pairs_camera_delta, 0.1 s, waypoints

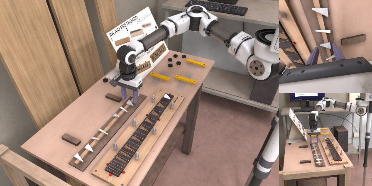R -44 24 1111, 3 79 62, -87 -28 41, 46. Base. Camera 753, -2 -79 -62

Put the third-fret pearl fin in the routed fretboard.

position x=+0 y=+5 z=+3 rotation rx=+0.2 ry=-0.3 rz=+0.4 | base forward=+0 left=+0 turn_left=+0.0
